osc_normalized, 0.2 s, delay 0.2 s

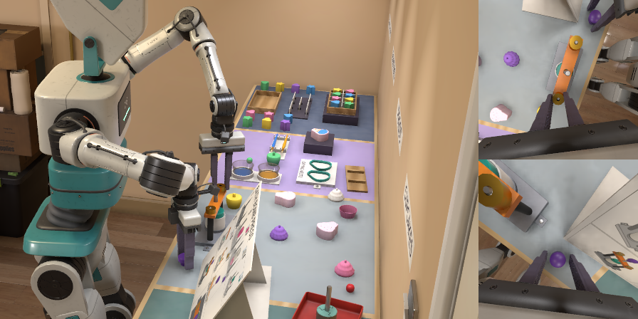R 325 -160 19, 0 0 -100, 36 -93 0, 56. L 412 85 123, 0 0 -100, -97 -26 0, 27. Base. Camera 444 -1747 1049, 1 91 -42, 100 0 4

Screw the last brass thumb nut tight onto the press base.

[0.000, 0.000, 0.000, 0.000, 0.000, 0.000, 0.12, -0.002, 0.000, -0.001, 0.000, -0.002, -0.698, 1.00, 0.000, 0.000, 0.000]
